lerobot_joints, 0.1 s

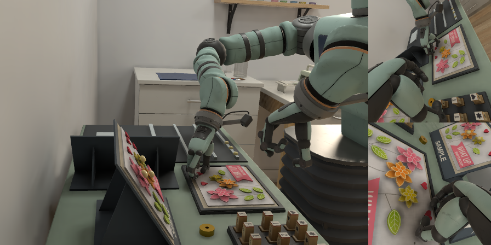R joints 86 23 -84 92 65 -60 66, 478 117 807, 0 -1 -100, 64 77 -1, 11, tips 14 24 90, 14 57 90, 6 37 60. L joints 62 114 -67 119 150 -51 -47, 398 360 934, 0 0 -100, -47 88 0, 25, tips 13 -13 91, 13 -65 92, 6 -36 63. Torso joints 195. Base. Camera 658 920 1152, -17 -95 -26, -99 16 5
{"right_j1.pos": 86.5, "right_j2.pos": 23.5, "right_j3.pos": -83.6, "right_j4.pos": 92.0, "right_j5.pos": 65.3, "right_j6.pos": -59.6, "right_j7.pos": 65.6, "right_grip.pos": 14, "right_thumb_x.pos": 14.0, "right_thumb_y.pos": 23.5, "right_thumb_z.pos": 89.5, "right_index_x.pos": 14.3, "right_index_y.pos": 57.4, "right_index_z.pos": 90.4, "right_middle_x.pos": 5.7, "right_middle_y.pos": 36.9, "right_middle_z.pos": 60.1, "left_j1.pos": 62.2, "left_j2.pos": 114.1, "left_j3.pos": -67.0, "left_j4.pos": 119.1, "left_j5.pos": 150.2, "left_j6.pos": -50.5, "left_j7.pos": -47.0, "left_grip.pos": 32, "left_thumb_x.pos": 13.0, "left_thumb_y.pos": -12.7, "left_thumb_z.pos": 90.9, "left_index_x.pos": 13.3, "left_index_y.pos": -65.4, "left_index_z.pos": 91.6, "left_middle_x.pos": 5.6, "left_middle_y.pos": -36.1, "left_middle_z.pos": 62.5, "t1.pos": 194.8, "forward.pos": 0.0, "left.pos": 0.0, "turn_left.pos": 0.0}

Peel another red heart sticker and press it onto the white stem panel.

{"right_j1.pos": 86.9, "right_j2.pos": 23.7, "right_j3.pos": -83.5, "right_j4.pos": 92.4, "right_j5.pos": 65.9, "right_j6.pos": -59.9, "right_j7.pos": 65.6, "right_grip.pos": 16, "right_thumb_x.pos": 14.0, "right_thumb_y.pos": 20.5, "right_thumb_z.pos": 90.5, "right_index_x.pos": 14.3, "right_index_y.pos": 58.4, "right_index_z.pos": 91.4, "right_middle_x.pos": 5.7, "right_middle_y.pos": 36.9, "right_middle_z.pos": 62.1, "left_j1.pos": 62.2, "left_j2.pos": 114.2, "left_j3.pos": -67.0, "left_j4.pos": 119.2, "left_j5.pos": 150.2, "left_j6.pos": -50.5, "left_j7.pos": -47.0, "left_grip.pos": 32, "left_thumb_x.pos": 12.9, "left_thumb_y.pos": -12.7, "left_thumb_z.pos": 90.9, "left_index_x.pos": 13.3, "left_index_y.pos": -65.4, "left_index_z.pos": 91.5, "left_middle_x.pos": 5.6, "left_middle_y.pos": -36.1, "left_middle_z.pos": 62.6, "t1.pos": 194.8, "forward.pos": -0.1, "left.pos": -0.1, "turn_left.pos": 0.0}
